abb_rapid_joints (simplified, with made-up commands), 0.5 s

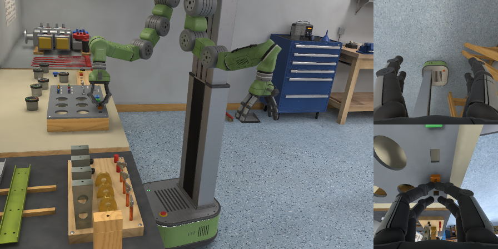R joints -34 25 13 66 159 111 8, 512 176 94, 6 34 -94, -99 13 -1, 0, tips 18 -8 145, 18 4 142, -18 11 146, -18 -11 147. L joints 100 -8 72 48 59 -147 137, 1 632 169, 1 0 -100, 100 -3 1, 126, tips 18 74 147, 18 -74 147, -18 -74 147, -18 74 147. Torso joints 820. Base. Camera 844 1714 647, -42 -83 -37, -91 41 9
T_ROB_R: MoveAbsJ [-34.3,25.4,13.3,66.1,158.7,110.5,8.2], v10, fine, tool0;
T_ROB_R: g_MoveTo 0.0;
T_ROB_R: Set_thumb [18.3,-8.5,144.5];
T_ROB_R: Set_index [18.4,4.1,141.9];
T_ROB_R: Set_middle [-18.4,11.1,146.5];
T_ROB_R: Set_ring [-18.4,-11.5,146.5];
T_ROB_L: MoveAbsJ [100.2,-7.9,72.1,48.0,59.3,-146.6,137.5], v10, fine, tool0;
T_ROB_L: g_MoveTo 126.1;
T_ROB_L: Set_thumb [18.4,74.0,146.6];
T_ROB_L: Set_index [18.4,-74.1,146.5];
T_ROB_L: Set_middle [-18.4,-74.1,146.5];
T_ROB_L: Set_ring [-18.4,74.1,146.5];
Set_torso [819.6];
Set_base [0.0,0.0,0.0];

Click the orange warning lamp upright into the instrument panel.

T_ROB_R: MoveAbsJ [-34.2,24.4,14.6,67.3,157.6,113.2,7.2], v20, fine, tool0;
T_ROB_R: g_MoveTo 39.0;
T_ROB_R: Set_thumb [18.3,-20.3,146.7];
T_ROB_R: Set_index [18.4,34.9,149.9];
T_ROB_R: Set_middle [-18.4,18.6,146.6];
T_ROB_R: Set_ring [-18.4,-18.8,146.5];
T_ROB_L: MoveAbsJ [100.3,-7.9,72.4,47.8,59.5,-146.8,137.6], v20, fine, tool0;
Set_torso [818.8];
